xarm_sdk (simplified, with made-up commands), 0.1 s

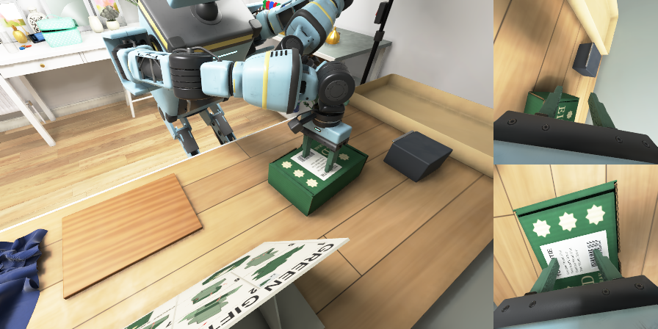R 660 -21 91, 3 1 -100, -100 3 -3, 65. L 588 141 160, 72 34 -60, 65 -1 76, 49. Base. Camera 888 -439 503, -57 44 -69, 63 77 -2
right.set_servo_cartesian([659.9, -21.4, 91.3, -178.1, 0.5, -92.0])
right.set_gripper_position(506)
left.set_servo_cartesian([587.6, 141.1, 160.5, 128.4, -13.3, 105.0])
left.set_gripper_position(382)
base.move(0.0, 0.0, 0.0)

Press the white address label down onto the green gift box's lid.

right.set_servo_cartesian([660.1, -21.4, 87.8, -178.9, 0.6, -92.0])
right.set_gripper_position(345)
left.set_servo_cartesian([600.4, 183.3, 172.2, 136.9, -15.6, 102.9])
left.set_gripper_position(460)
